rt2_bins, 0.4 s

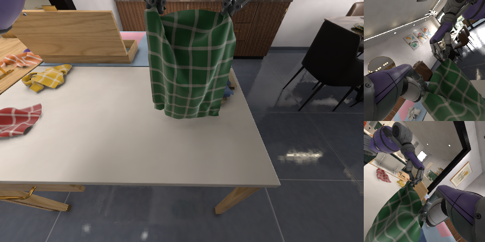R 568 -104 1169, 29 28 -91, 48 78 40, 0, tips 15 42 123, 21 52 126, 3 48 124, -12 47 121. L 568 58 1169, 35 -20 -91, -66 64 -39, 0, tips 13 -60 116, 22 -54 124, 3 -55 125, -13 -51 122. Base. Head 0 50. Camera 181 0 1247, 64 0 -77, 0 -100 0

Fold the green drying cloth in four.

0 135 128 137 129 126 126 255 128 128 128 128 128 128 128 128 128 128 128 128 135 128 136 128 127 133 255 128 128 128 128 128 128 128 128 128 128 128 128 128 128 128 128 128
